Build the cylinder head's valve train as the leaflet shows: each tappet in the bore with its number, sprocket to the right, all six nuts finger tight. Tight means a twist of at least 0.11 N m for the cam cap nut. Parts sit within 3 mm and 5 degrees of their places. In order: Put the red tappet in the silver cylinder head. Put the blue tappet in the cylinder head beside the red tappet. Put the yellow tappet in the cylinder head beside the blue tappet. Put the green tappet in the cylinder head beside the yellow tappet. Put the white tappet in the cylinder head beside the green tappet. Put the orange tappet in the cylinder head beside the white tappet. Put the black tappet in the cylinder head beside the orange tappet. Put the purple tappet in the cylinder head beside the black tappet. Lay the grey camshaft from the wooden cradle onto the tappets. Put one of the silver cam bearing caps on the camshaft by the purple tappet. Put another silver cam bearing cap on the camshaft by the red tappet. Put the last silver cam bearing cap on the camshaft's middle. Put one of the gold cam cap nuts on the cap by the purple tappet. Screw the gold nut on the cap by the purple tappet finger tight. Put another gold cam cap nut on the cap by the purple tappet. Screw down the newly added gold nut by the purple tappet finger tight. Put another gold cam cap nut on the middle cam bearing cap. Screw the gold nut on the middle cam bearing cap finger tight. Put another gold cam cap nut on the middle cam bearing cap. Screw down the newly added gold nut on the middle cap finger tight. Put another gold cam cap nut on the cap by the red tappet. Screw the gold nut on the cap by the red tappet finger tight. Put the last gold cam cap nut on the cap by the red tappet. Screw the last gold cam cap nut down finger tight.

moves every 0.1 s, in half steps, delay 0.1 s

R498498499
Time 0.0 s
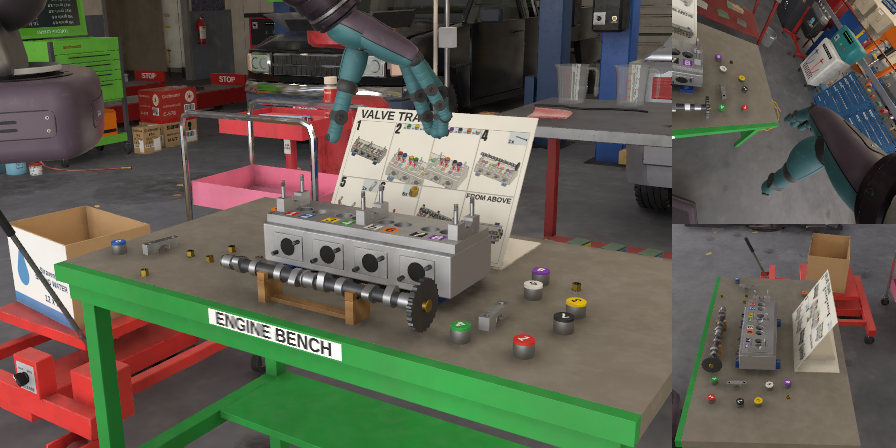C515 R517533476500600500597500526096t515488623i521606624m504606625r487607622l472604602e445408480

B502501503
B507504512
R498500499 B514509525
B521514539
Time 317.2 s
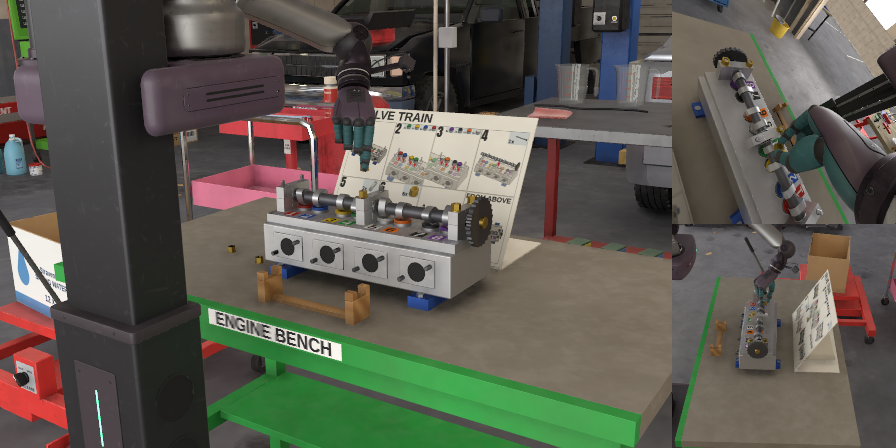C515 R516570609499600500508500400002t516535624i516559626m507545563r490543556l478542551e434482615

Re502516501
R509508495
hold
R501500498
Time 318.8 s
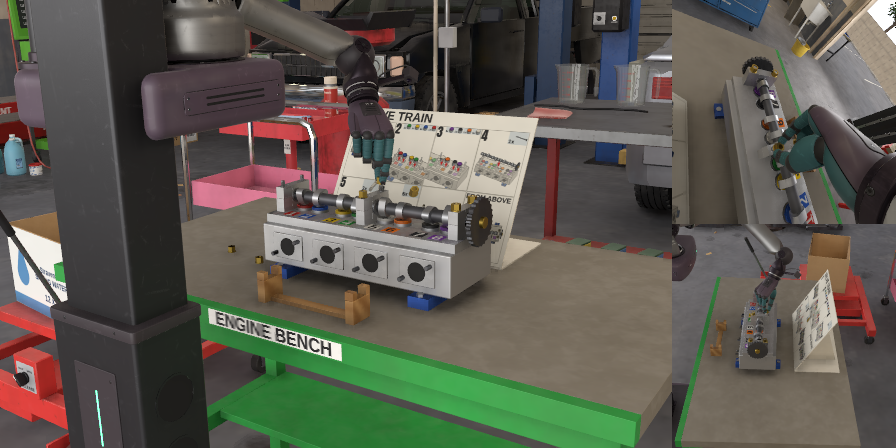C515 R521575608500600499523499403002t516535624i516559626m507545563r490543556l478542551e434486616

R500506496
R500510496
R500512496
R499510497
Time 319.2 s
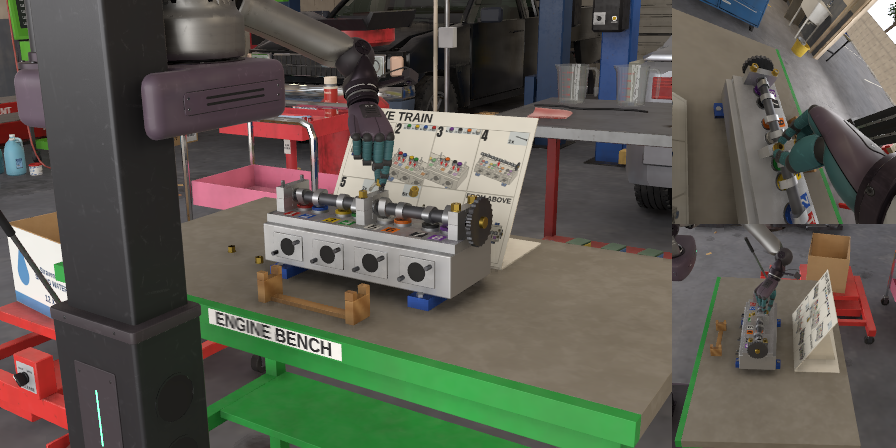C515 R521576607500600499523499403002t516535624i516559626m507545563r490543556l478542551e434486616

hold
R501502498502508501500
R501500498502520501500
R501500498502544501500
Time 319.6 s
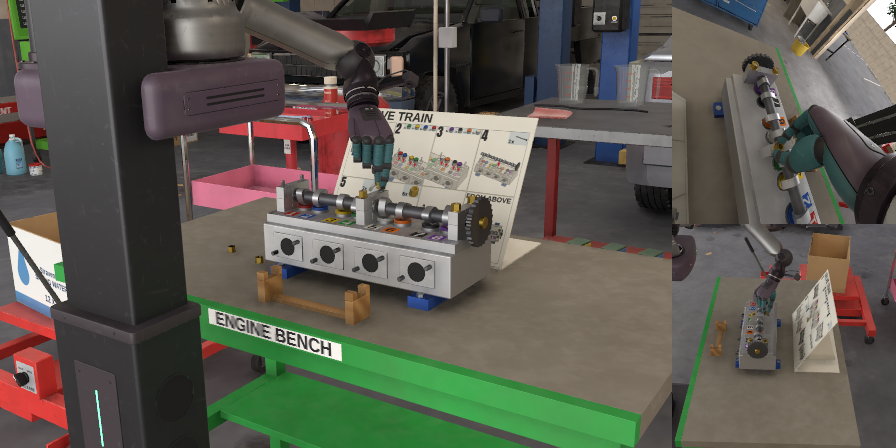C515 R521577607500600499521499402002t516535624i516559626m507545563r490543556l478542551e434487616

R501500498501568498500
R501500498500598500500
R501500498500622500500
R501500498502640501500
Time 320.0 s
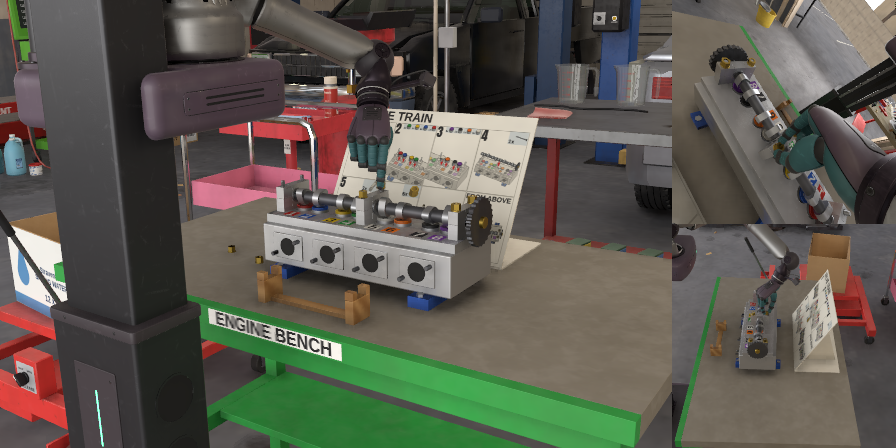C515 R521577607501600500481500402002t515535624i516559626m507545563r490543556l478542551e443487618

R501500498502650501500
R501500498502654501500
R501500498501654503500e603480486
R501500498501654503500
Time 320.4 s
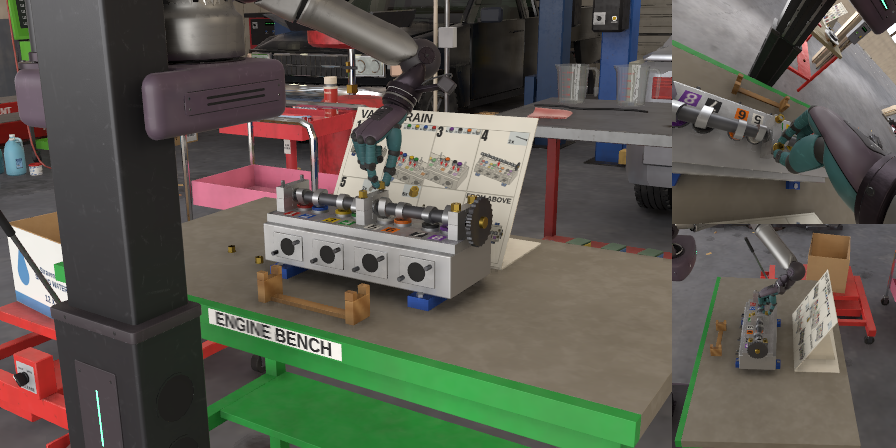C515 R521577608501600499414501449002t515535624i516559626m507545563r490543556l478542551e464485618

R502500496502654501500
R502500496502654501500
R502500496503654499500
R502500496502654501500e512448488
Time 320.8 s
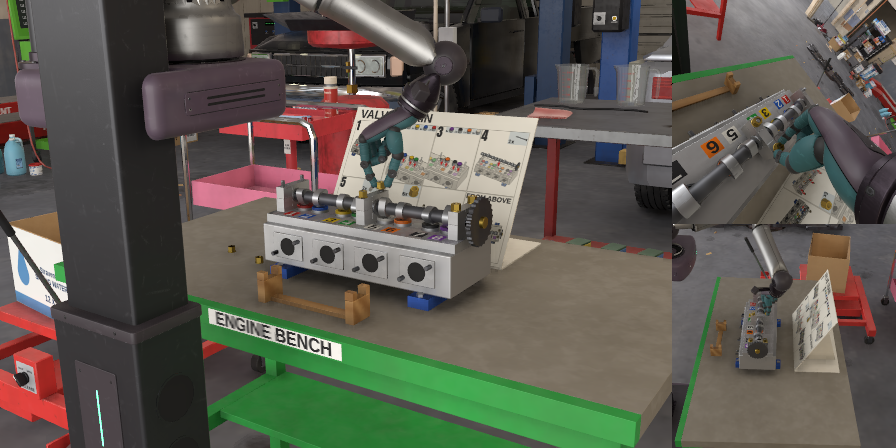C515 R521577608500600499406500534002t515535624i516559626m507545563r490543556l478542551e476479615

R501500498502654501500
R499500497500654500500
R499500497500654500500e458440495
R499500497501654498500
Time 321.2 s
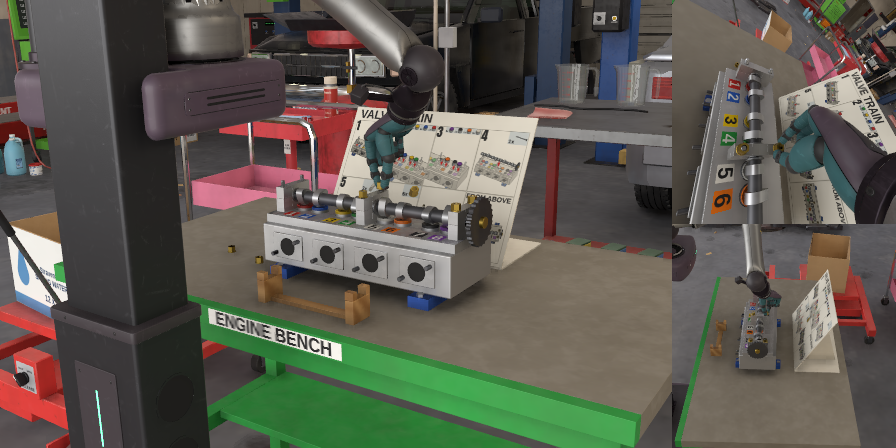C515 R521577608500600500466500594002t515534624i516558626m507545563r490543556l478542551e476470613

R499500497501652498500e419444498
R500500496501652498500
R500500496500652500500e390450492
R500500496498654499500
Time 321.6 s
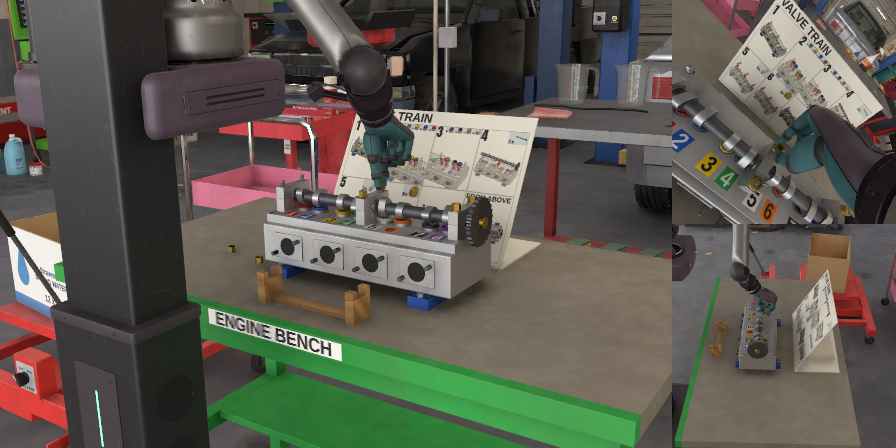C515 R522577608500600501551500586002t515534625i516557625m507545563r490543556l478542551e466460612

R499500497498654499500
R497500496498654499500
R496500498500654500500
R496500498500654500500e411542505
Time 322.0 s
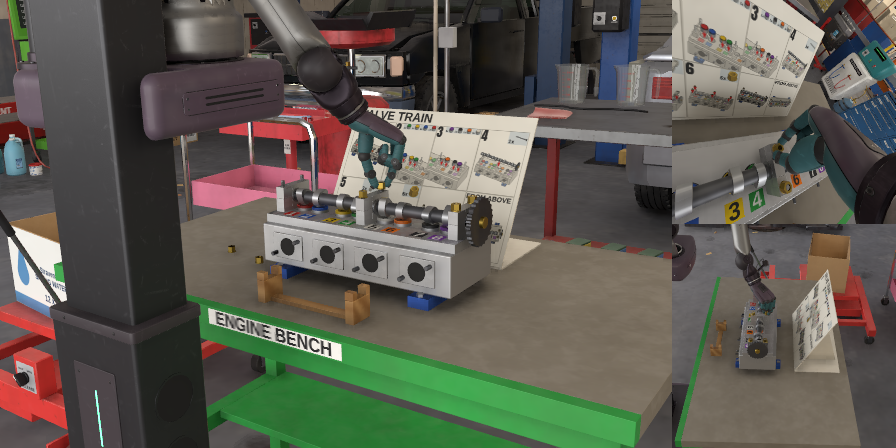C515 R522577607500600500599500516003t516533625i516557625m507545563r490543556l478542551e448454610

R496500500498654499500
R497500501498654499500e485564522
R497500501497652501500
R499500502497652501500
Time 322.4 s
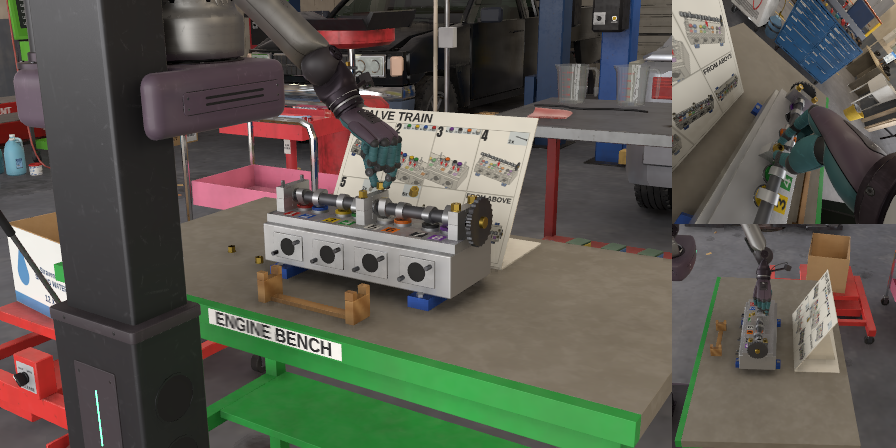C515 R521577607500600501574500433002t515533625i516557625m507545563r490543556l478542551e437461612

R499500502497652501500
R502500501499648502500
R502500501499638502500
R502500501499616502500
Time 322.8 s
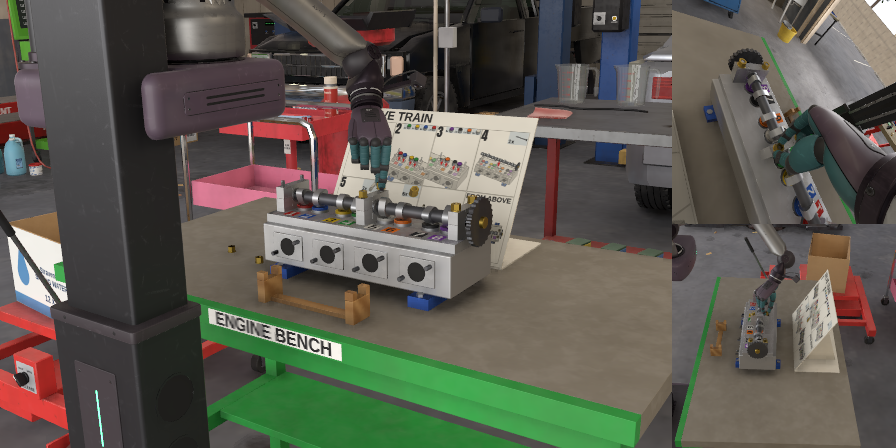C515 R521578607501600500497500400002t515534624i516558626m507545563r490543556l478542551e450469616

R503500499499590502500
R503500499501556503500t503513496i501490496
hold
hold
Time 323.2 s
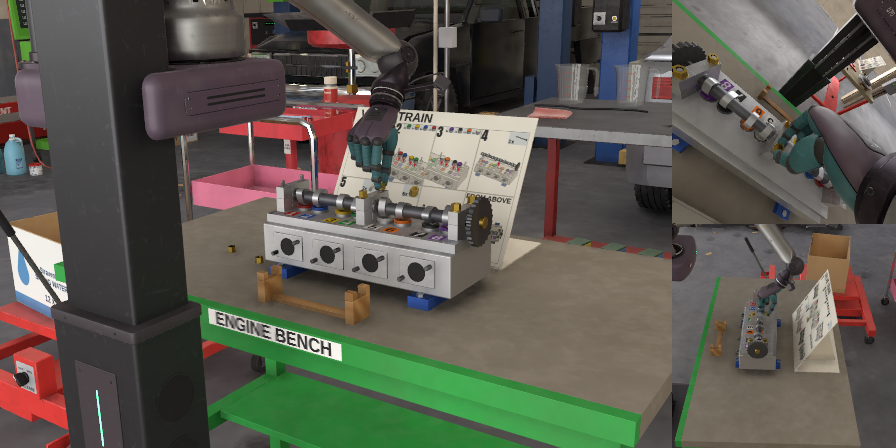C515 R521578607500600500450500413002t515534624i516558625m507545563r490543556l478542551e464472616

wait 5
R502500496
hold
hold
R502500496500498500500t502507498i501495498
R502500496500492500500t501500500i500500501
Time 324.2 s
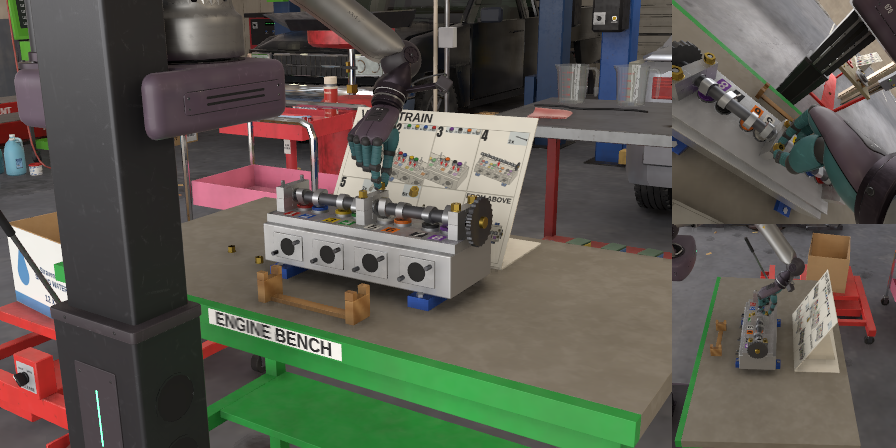C515 R521578607500600500449500414002t515534624i516558625m507545563r490543556l478542551e466472616

R502498496500476500500t500498500i500502500
R502496496500454500500t500495500i499504500
R499496497500422500500t500493500i499506499m500500502r500499502l500499501
R499494497500392500500i499506500m500500504r500497503l501498505
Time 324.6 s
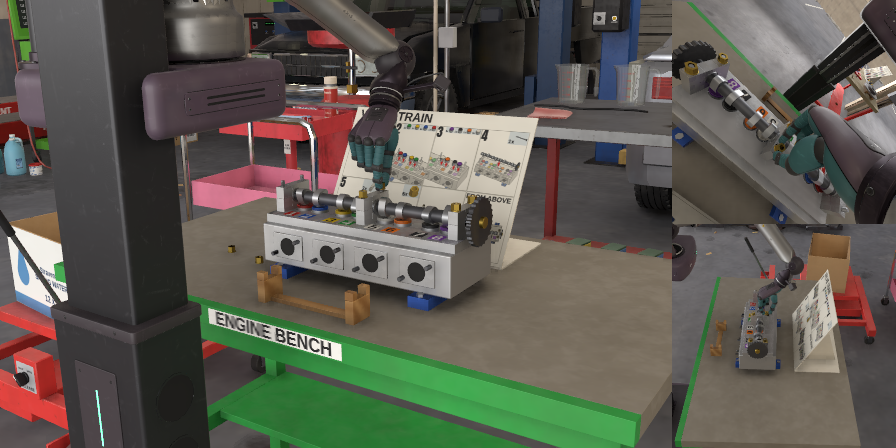C515 R522578607500600500463500407007t515531624i515562626m507545563r490543556l478542551e463471616

R498494499501370498500t500497500m500499504r500499505l500499504
R499496497501358498500i500501500m500499507r500499503l501498504
R499498497500352500500m500500504r500501505l500499504
R501498498498350499500m499501504r500499505l501499504
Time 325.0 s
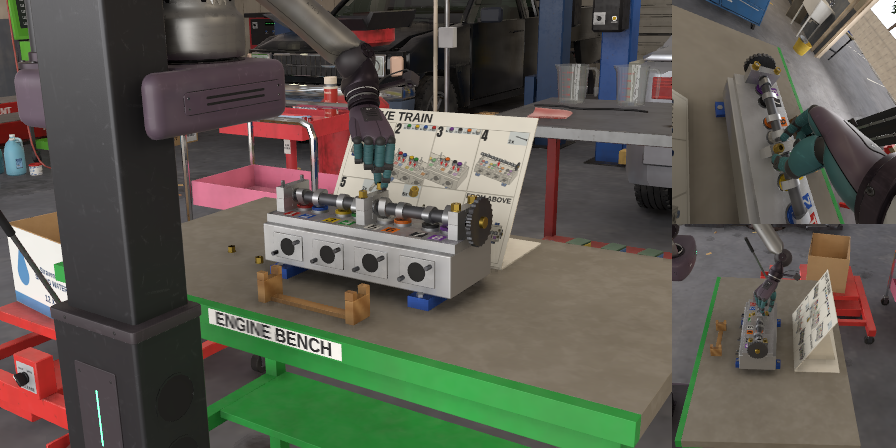C515 R521577607500600501534501406013t515527624i515567626m507544569r490541560l479539555e448467615

R501498498499350497500m499500502r500499505
R499498497499352497500m500500502
R499498497501352498500m500500502l500500501
R497498496500350500500m500500502
